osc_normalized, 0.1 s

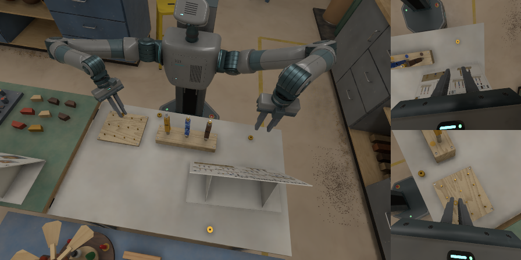R 442 -280 895, 22 32 -92, 83 -57 0, 14. L 524 357 1086, 0 0 -100, -1 100 0, 36. Base. Camera 998 110 1756, -52 -2 -85, -15 99 7

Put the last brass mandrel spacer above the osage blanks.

[0.010, 0.109, 0.085, 0.000, 0.000, -0.078, 1.00, 0.000, 0.000, 0.000, 0.000, 0.000, 0.000, 0.43, 0.000, 0.000, 0.000]
